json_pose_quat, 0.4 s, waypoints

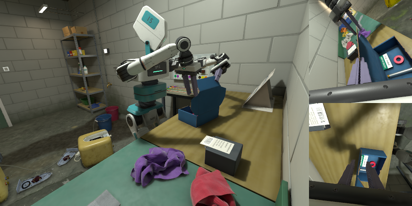R 542 -119 234, 1 31 -95, -99 11 2, 36. L 549 132 263, 23 -85 -48, -83 9 -55, 2. Base. Camera 959 -747 437, -72 61 -32, 66 75 -6
{"right": {"position": [0.542, -0.119, 0.234], "rotation": [0.109, -0.658, 0.737, 0.113], "gripper": 0.036}, "left": {"position": [0.549, 0.132, 0.263], "rotation": [0.158, 0.467, -0.721, 0.486], "gripper": 0.002}, "base": [0.000, 0.000, 0.000]}

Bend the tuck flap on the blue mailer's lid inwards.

{"right": {"position": [0.543, -0.119, 0.233], "rotation": [0.109, -0.658, 0.737, 0.114]}, "left": {"position": [0.542, 0.132, 0.248], "rotation": [0.060, 0.389, -0.729, 0.560], "gripper": 0.000}, "base": [0.001, 0.000, 0.000]}
